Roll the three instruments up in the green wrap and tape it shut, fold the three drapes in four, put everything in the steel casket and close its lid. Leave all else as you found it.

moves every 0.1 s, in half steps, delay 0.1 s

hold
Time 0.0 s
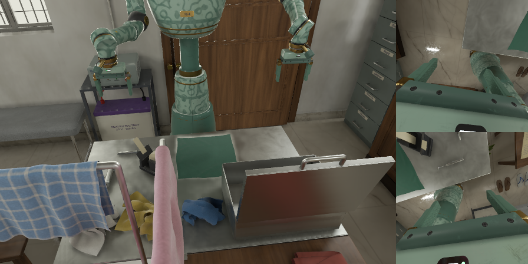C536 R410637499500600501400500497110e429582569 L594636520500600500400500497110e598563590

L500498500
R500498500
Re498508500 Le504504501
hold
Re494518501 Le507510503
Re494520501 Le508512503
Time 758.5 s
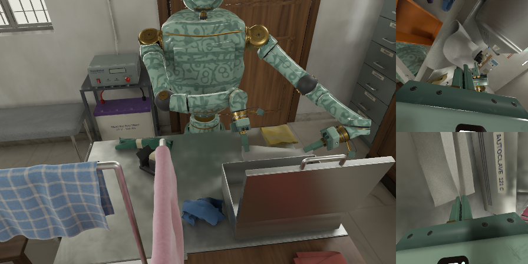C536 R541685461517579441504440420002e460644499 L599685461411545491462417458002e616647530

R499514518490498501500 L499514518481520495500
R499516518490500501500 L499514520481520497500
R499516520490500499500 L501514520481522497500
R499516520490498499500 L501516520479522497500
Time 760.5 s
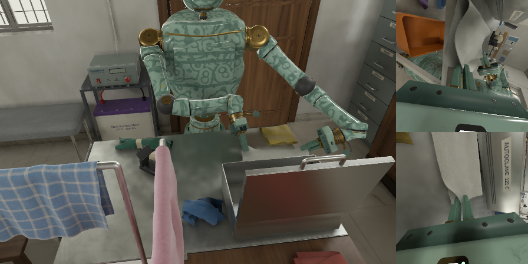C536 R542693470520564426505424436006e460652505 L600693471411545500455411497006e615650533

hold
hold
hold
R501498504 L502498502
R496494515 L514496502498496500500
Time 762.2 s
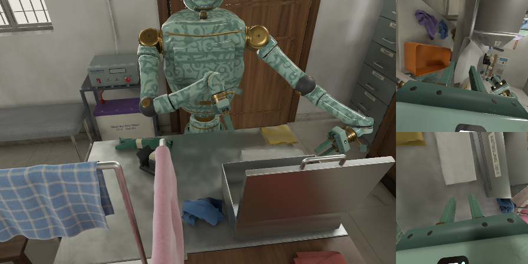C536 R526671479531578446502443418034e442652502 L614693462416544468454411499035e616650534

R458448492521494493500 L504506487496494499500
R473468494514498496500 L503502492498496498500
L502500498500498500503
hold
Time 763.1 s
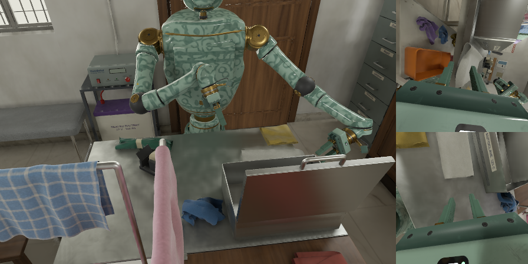C536 R519663477535583457502453412034e434646498 L615694460418544463454411499038e615650533

R436478479507492481500 L482516499500500502506
R422472475509490478500 L476516499501500504500
R425472472511490478500 L476516501
R428476460509492478500e417506540 L476512501498500502500
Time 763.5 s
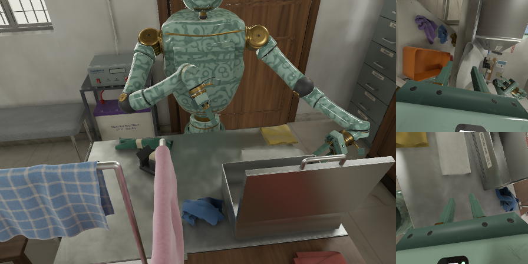C536 R508659474546580462502457410034e419647502 L611697460417542464455411499044e614652533

R427480446509492477500e431506542 L472506500
R427480440509490477500e443498537 L470502500
R428480438509490478500e453494527 L470500502500500500497
R437484438509492480500e472494516 L478496501
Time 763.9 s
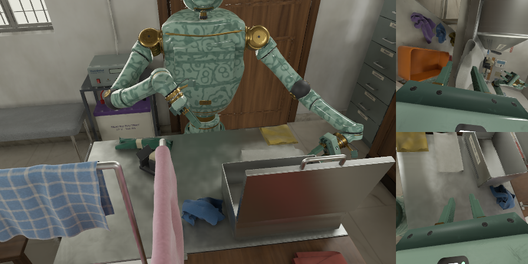C536 R492654463562573472501463407034e403647510 L606699460417541463456410499044e612656537

R445488439507494481500 L484490500
R449490439507494481500 L488486500
R451492440508494483500 L488484502500500500495
R463494451506494485500 L492490501
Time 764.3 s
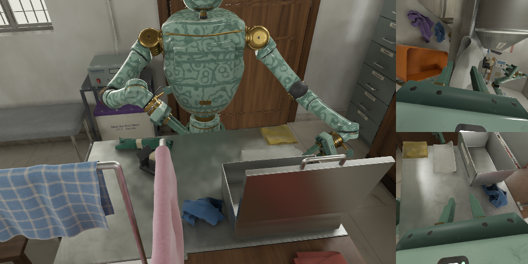C536 R479651449574565480501470405034e399645512 L602697460417542463456410499041e611659541

R474496463504494487500 L496496503500500502495
R481496468503496490500
R482498470503498492500 L500500500500500500495
R487498482503498493500
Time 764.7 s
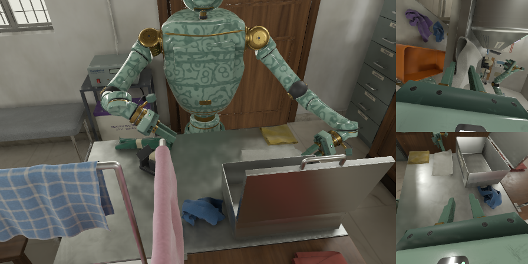C536 R472650440581557486503473404034e401644509 L600696460417541463456410499031e612659542

L500498500500500500495
L500498502
L500498502500500500495
hold
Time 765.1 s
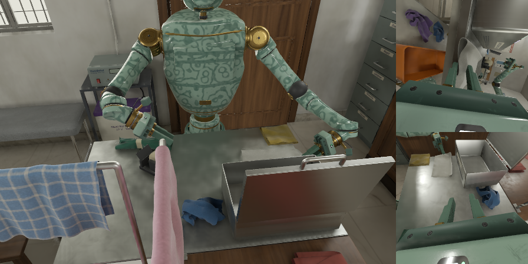C536 R471650438583555488503474403034e402643508 L601696460417541463456410498021e612659542

L500500500500502500495
hold
L500498502500500500497
hold
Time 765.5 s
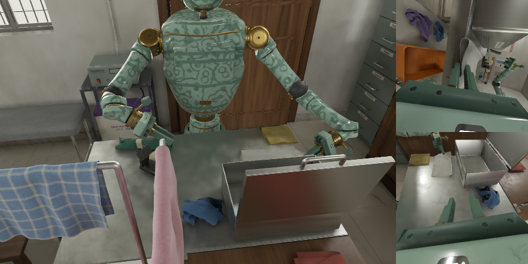C536 R471650438583555488503474403034e402643508 L601696460416541464456410499011e612659541

L500498500500500500497
L500500500
hold
hold
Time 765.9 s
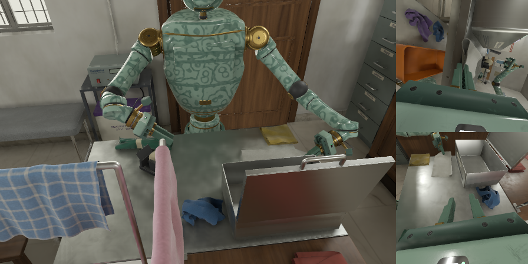C536 R471650438583555488503474403034e402643508 L601696460416541464456410499003e612659541

hold
L492480501500500488500
L482460501502502475500
R500498502 L476450501502504471500
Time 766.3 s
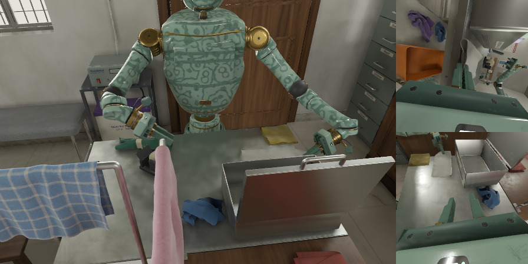C536 R471650437583555488503474403034e402643508 L600693460419547464450413498003e612659543

L476452501502504473500
L474458502502502473500
L470466502500502474500
L468468503500500474500e509492505
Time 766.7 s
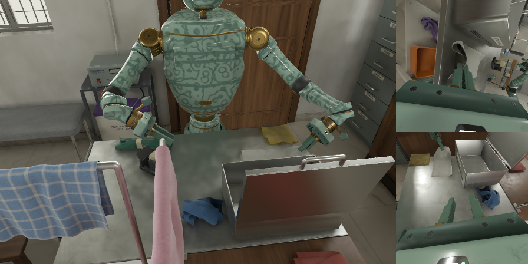C536 R471650438583555488503474403034e402643508 L594684460431564467433426498003e617656548

L468468501500500472500
L470470500500500472500
L470470500500500472500
L468476501502500469500
